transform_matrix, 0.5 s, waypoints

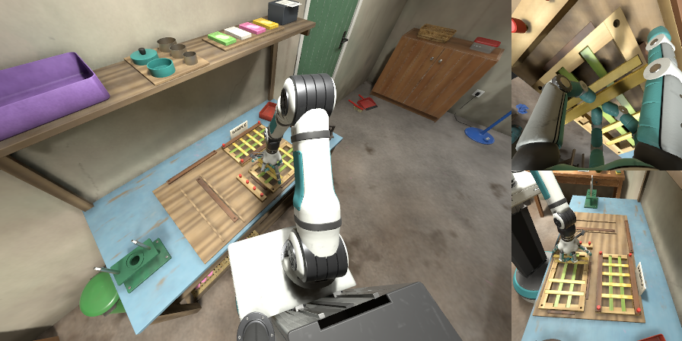R 559 -69 73, -1 0 -100, 47 -88 -1, 17, tips 0 -16 133, 102 -33 138, 10 14 133, -10 14 133, -102 -33 138. Base. Camera 13 167 881, 56 -16 -81, -27 -96 0
matrix: 0.884 0.466 -0.015 0.559 0.466 -0.885 0.000 -0.069 -0.013 -0.007 -1.000 0.073; gripper: 0.017; thumb: 0.000 -0.016 0.133; index: 0.102 -0.033 0.138; middle: 0.010 0.014 0.133; ring: -0.010 0.014 0.133; little: -0.102 -0.033 0.138
base: 0.000 0.000 0.000

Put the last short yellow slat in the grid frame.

matrix: 0.885 0.466 -0.012 0.584 0.466 -0.885 -0.005 -0.125 -0.013 -0.001 -1.000 0.051; gripper: 0.013; thumb: 0.000 -0.014 0.131; middle: 0.009 0.012 0.132; ring: -0.009 0.013 0.131
